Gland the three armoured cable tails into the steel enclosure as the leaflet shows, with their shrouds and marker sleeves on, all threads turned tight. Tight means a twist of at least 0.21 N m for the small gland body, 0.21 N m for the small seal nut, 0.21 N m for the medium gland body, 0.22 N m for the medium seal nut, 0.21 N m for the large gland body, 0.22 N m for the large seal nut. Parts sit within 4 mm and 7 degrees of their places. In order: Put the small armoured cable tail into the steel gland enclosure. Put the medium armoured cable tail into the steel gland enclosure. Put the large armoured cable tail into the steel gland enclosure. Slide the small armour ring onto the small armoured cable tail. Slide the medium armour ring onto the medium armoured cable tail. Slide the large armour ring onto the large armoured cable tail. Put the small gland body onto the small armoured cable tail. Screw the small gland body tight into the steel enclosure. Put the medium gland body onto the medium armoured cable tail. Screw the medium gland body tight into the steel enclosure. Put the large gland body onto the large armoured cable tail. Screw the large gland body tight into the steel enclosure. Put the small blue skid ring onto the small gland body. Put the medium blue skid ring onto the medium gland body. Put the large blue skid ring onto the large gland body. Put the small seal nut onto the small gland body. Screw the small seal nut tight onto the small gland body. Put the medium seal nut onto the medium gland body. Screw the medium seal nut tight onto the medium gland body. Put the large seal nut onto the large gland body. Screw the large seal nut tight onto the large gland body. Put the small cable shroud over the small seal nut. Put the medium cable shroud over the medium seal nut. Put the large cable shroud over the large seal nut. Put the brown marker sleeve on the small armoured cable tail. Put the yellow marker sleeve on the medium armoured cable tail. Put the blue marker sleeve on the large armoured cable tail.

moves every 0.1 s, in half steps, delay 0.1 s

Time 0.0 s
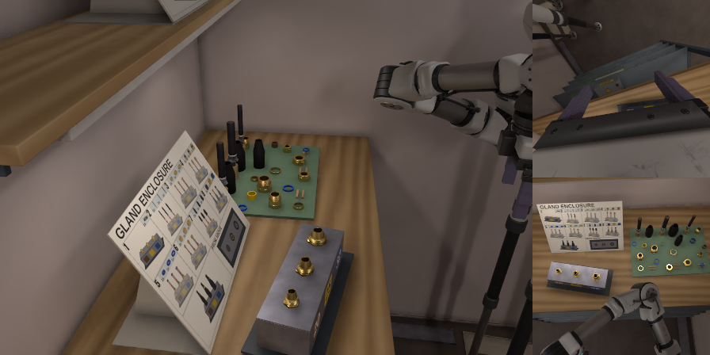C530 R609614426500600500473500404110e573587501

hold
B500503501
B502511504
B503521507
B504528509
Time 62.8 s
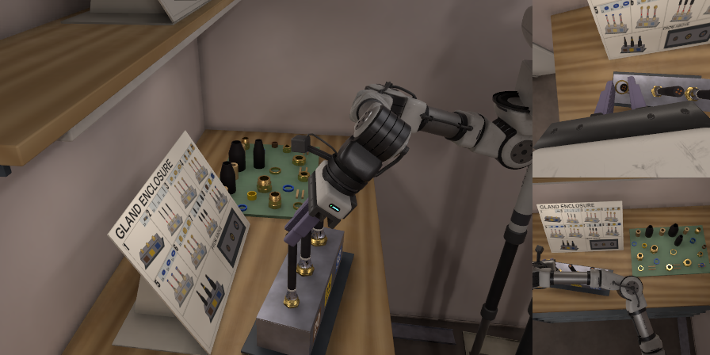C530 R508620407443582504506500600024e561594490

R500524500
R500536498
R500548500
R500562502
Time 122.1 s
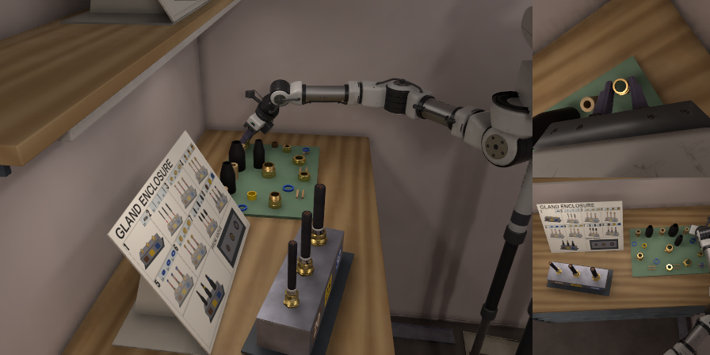C530 R480667607448581526546501589027e599620579

R522422431498494500500
R523428425500494500500
R522434419500494498500
R519442413500494498500
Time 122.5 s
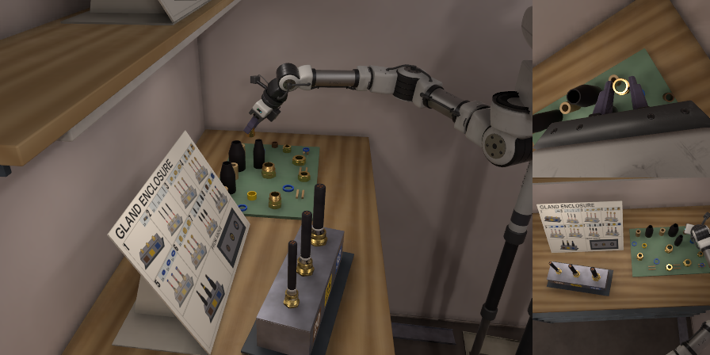C530 R485650593447582524543501590027e605610581

R517448405500494500500
R516456401500492500500
R514464400498492498500
R512470398498492498500
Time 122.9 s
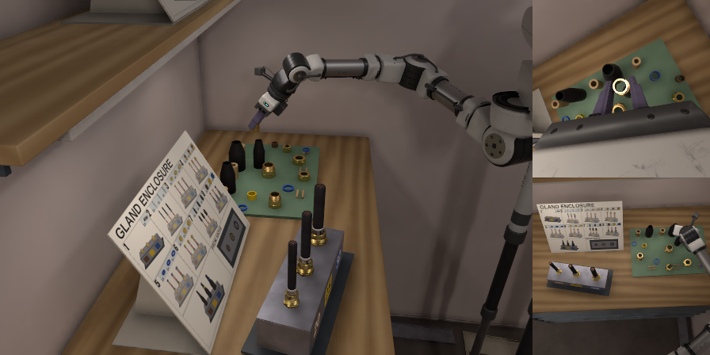C530 R489639573446582522538500592027e607602581

R511476394500490500500
R511480392500490500500
R511480394500490500500
R511480396500490500500
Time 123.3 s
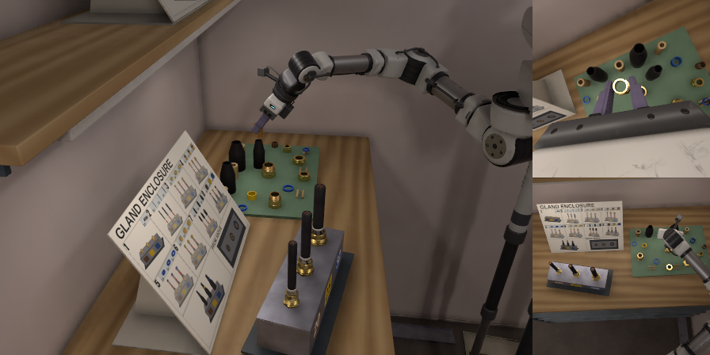C530 R492634551445582518532500595027e605597578

R509480395500492500500
R509480395500492498500
R511482394500490498500
R511482394500490500500e456508471
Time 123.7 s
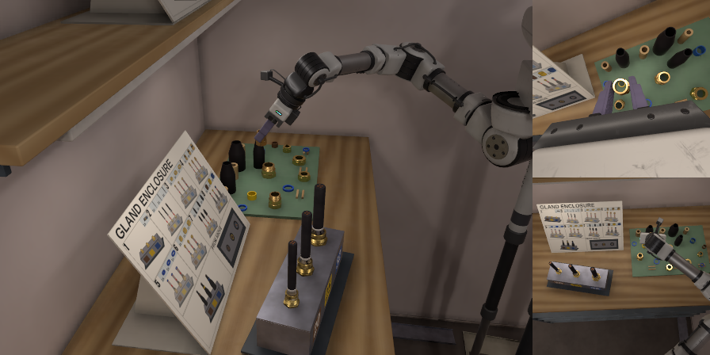C530 R494630528445582515526500597027e599592572

R511480394498490500500e451512468
R511482394498492500500e456496461
R511480394500492500500
R511480394500490500500e452498452
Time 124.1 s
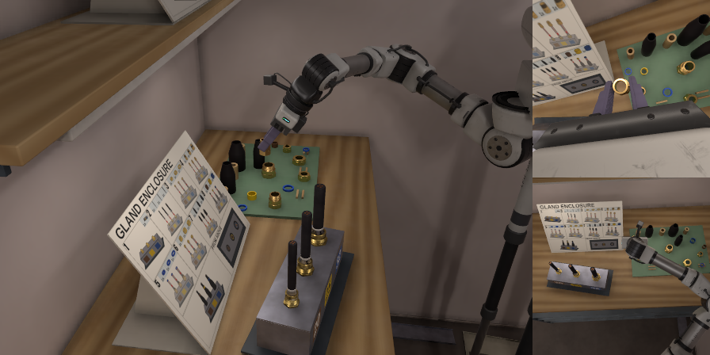C530 R497626506444582510519501598027e590591565

R511480394500490500500e446512449
R509482397500490500500e449504444
R511480394500492500500
R511480394500492500500
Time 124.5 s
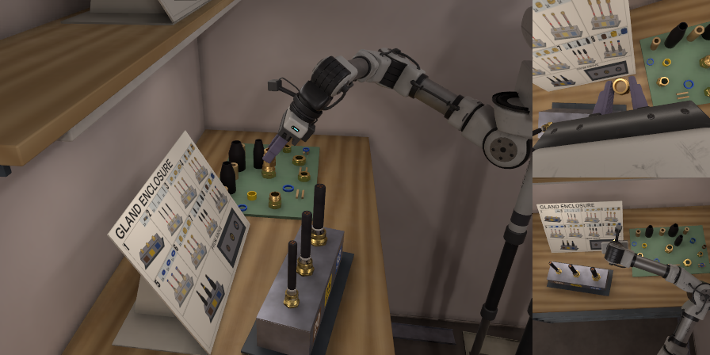C530 R500621483443582507512500599027e579591554

R511480394500490500500e457500431
R511480396500490500500e454514427
R511482394500490500500e462504424
R511480394500492502500e471490420
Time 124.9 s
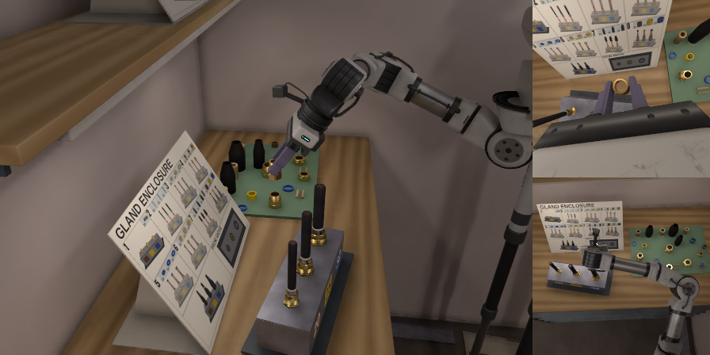C530 R502617460443582503505500600027e570591538

R511480394500492502500
R511482394498490500500
R511488394498492500500
R511496394500494500500
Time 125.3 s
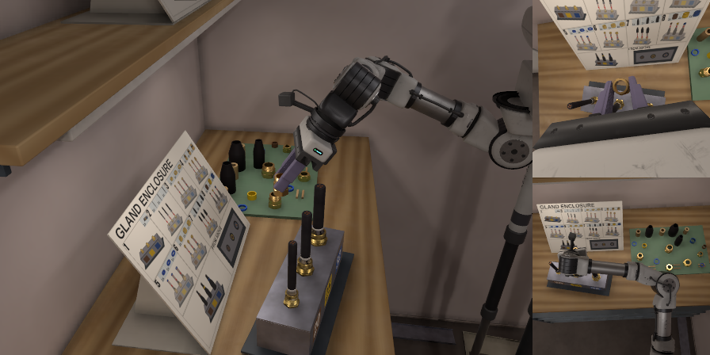C530 R505613438443582499499500600027e565588520

R513506394500494500500
R512514400
R511518417
R507518438
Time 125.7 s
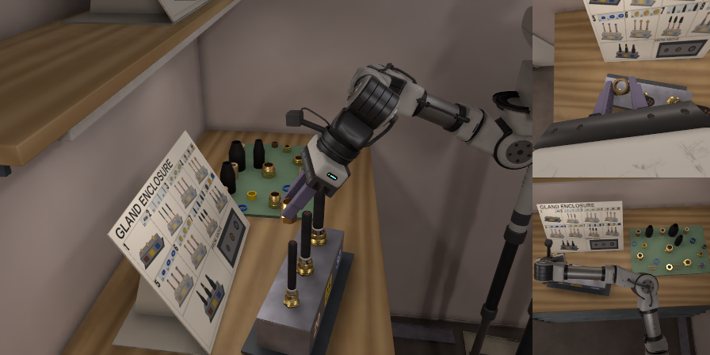C530 R508614415444582497495500600027e563587501

R504510467500498502500
hold
hold
R500500500
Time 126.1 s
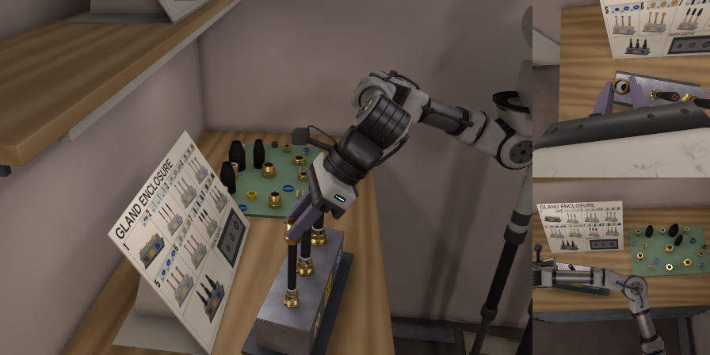C530 R509617407443582497495500600027e563588493

hold
hold
hold
R500504502
R501510504
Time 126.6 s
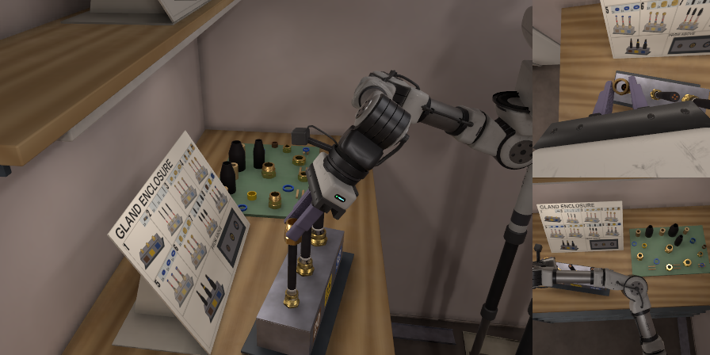C530 R509617407443582497494500600027e563589493

R500518502
R500524502
R500538500
R498554500
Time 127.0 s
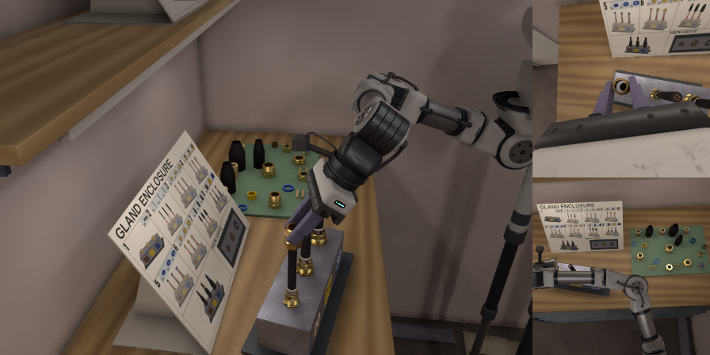C530 R509620407443582497494500600027e562590494

R498566500
R500570502
R502572502
R500572500
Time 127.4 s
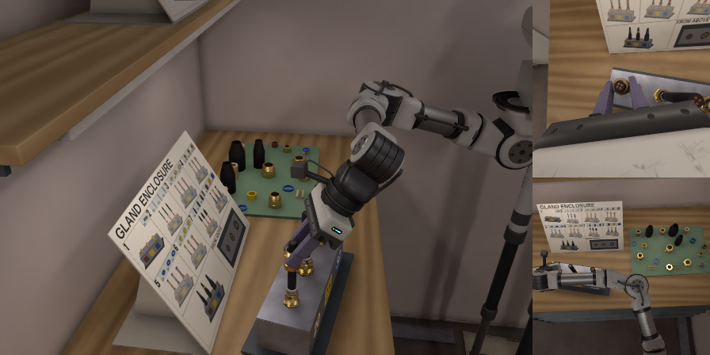C530 R509633407443582497495500600027e560596496

R500566500
R500556500
R500538500
R500524502
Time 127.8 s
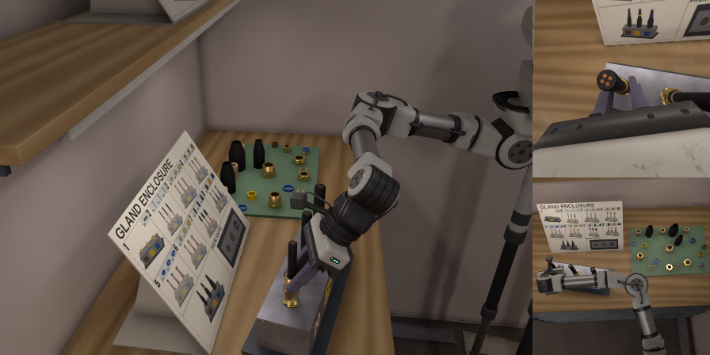C530 R509647407443582497495500600027e559602497

hold
R500504500500502498500
R500504500500514498500
R500504500500528500500
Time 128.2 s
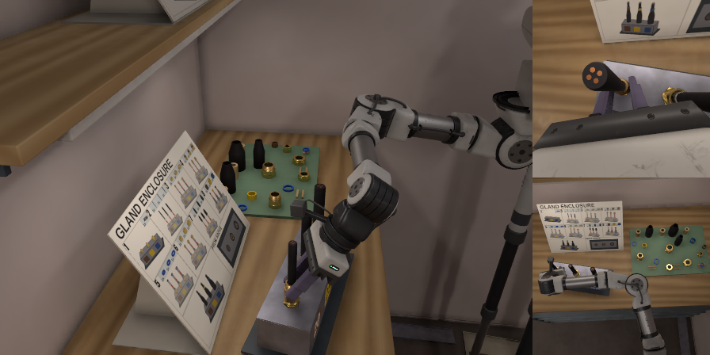C530 R509650407443582497495500600027e558604497

R500504500500536500500
R500504502500536498500
R500504502500536498500
R500504502500536500500
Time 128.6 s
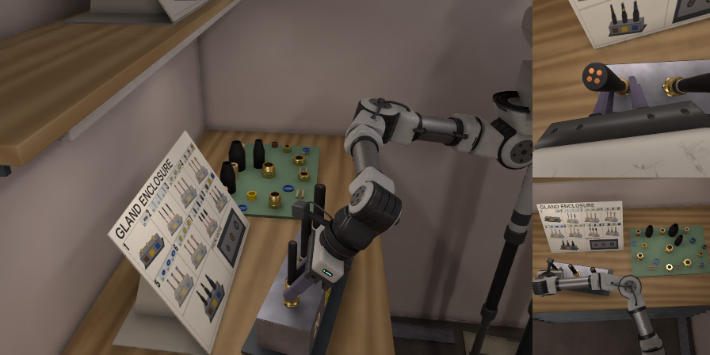C530 R509650408444582510518500598027e559603490

R502504500500536500500
R502504500500532500500
R502504500500520500500
hold
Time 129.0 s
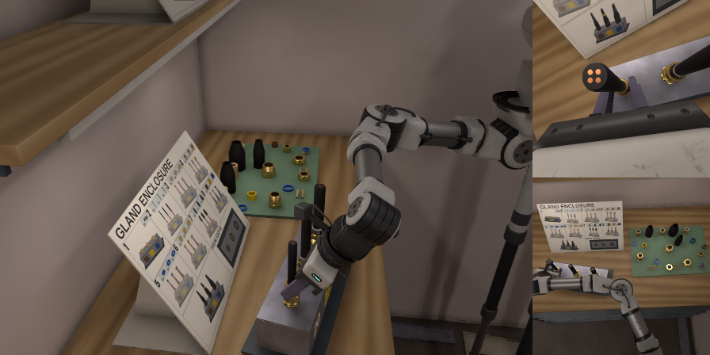C530 R509650408448582524542500591027e561604481

hold
R500504500500500498510
R500504500500500498505
hold
hold
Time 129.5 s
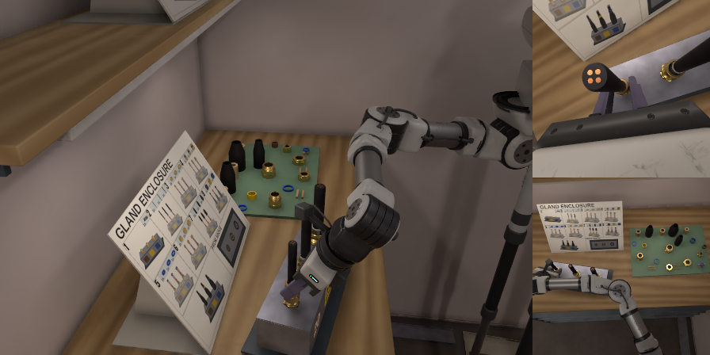C530 R509650408449582526545500589029e561604480

R500500500500500502500
R500496500504498511500
R500494500510494521500
R502496498513492526500
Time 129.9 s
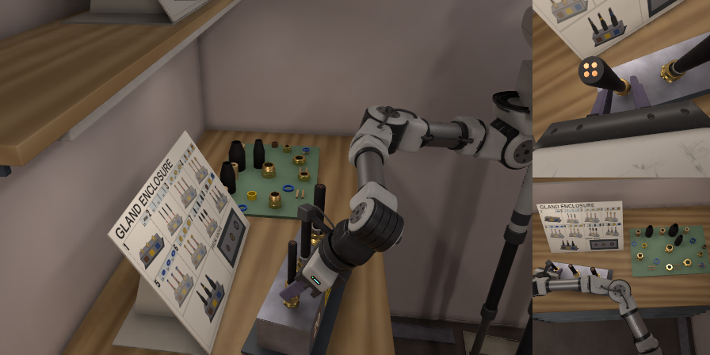C530 R509651408445579527544500590032e561604480

R502498498513492528500
R502498498514492530500
R502498500514494530500
R504500499513494528500
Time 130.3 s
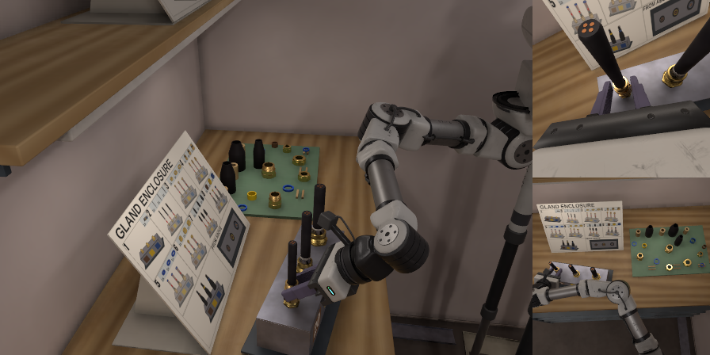C530 R509650408428562530539500592032e562602479

R502500500513492528500
R502498498511492528500
R504498499509494527500
R507500503505496515500
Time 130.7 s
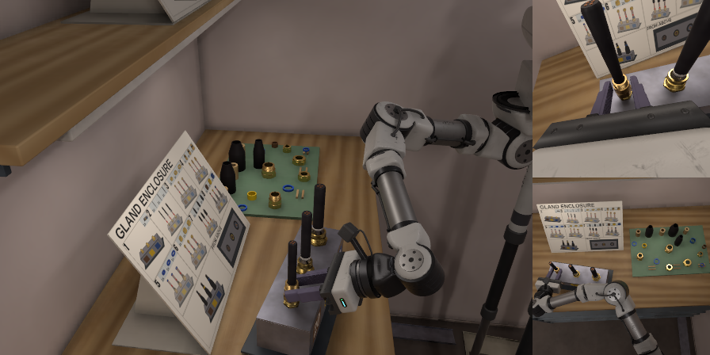C530 R510650408415543531534500594032e562601476

R505502507
R490502512
R474504515
R463504519502502500500
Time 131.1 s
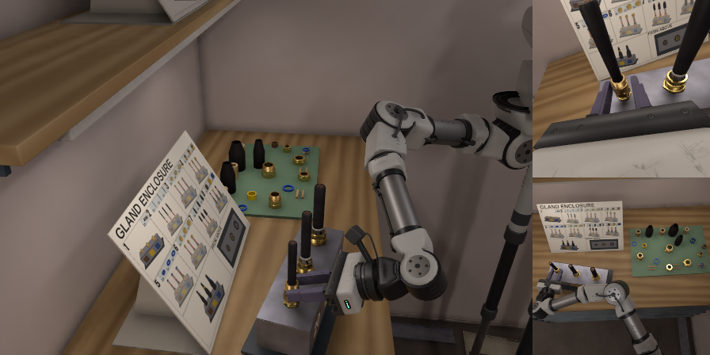C530 R509650408413539529532501595033e562601477

R461506519
R463506519
R464506517
R472504503
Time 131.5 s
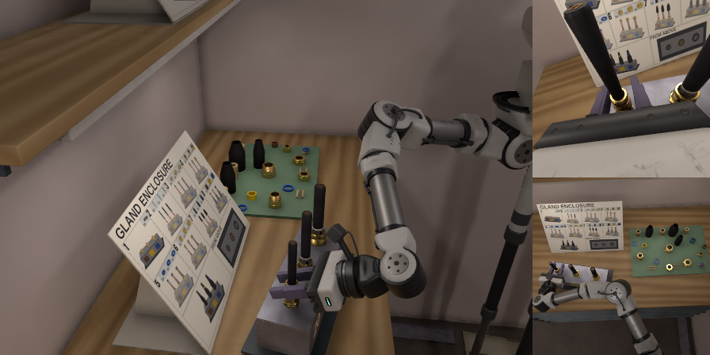C530 R502651411413538530532500595033e562601479

R486502488
R509500482
R528498485
R537498481
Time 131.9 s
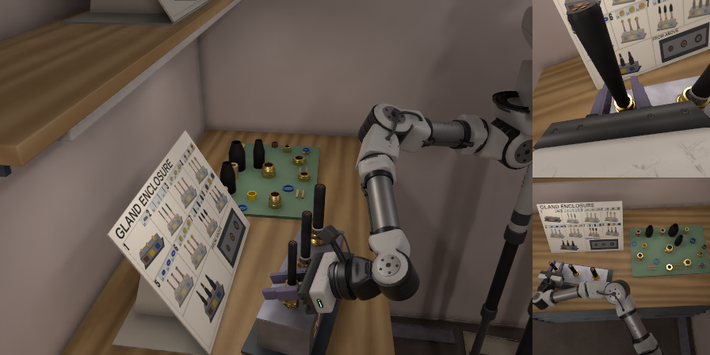C530 R500651410413538531533500594033e562603477

R537496481
R538494483
R536494483
R528496495
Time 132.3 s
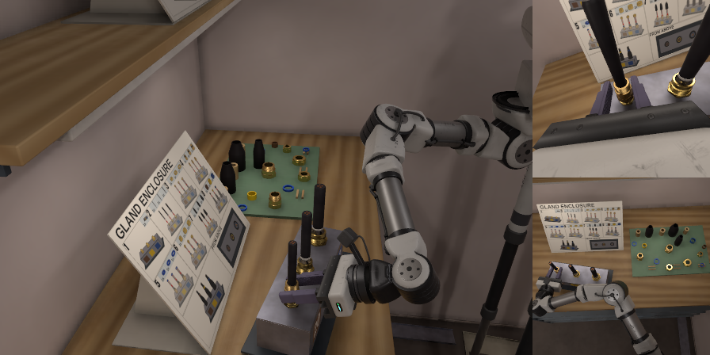C530 R508651408413538531533499594033e563602476

R516500509
R493502518
R473504517
R461504519
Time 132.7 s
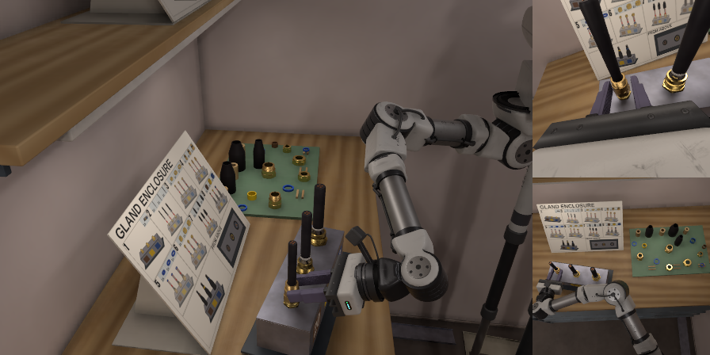C530 R509650408413538529532500595033e562601476

R461506519
R462506517
R464506517
R472504503
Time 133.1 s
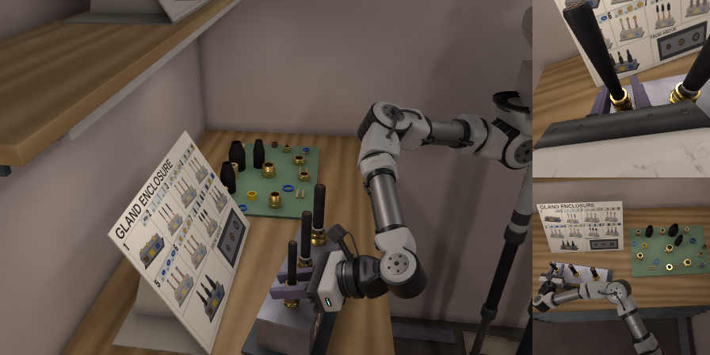C530 R502651411413538530532500595033e562602479

R486502490
R509500482
R525498483
R535494481
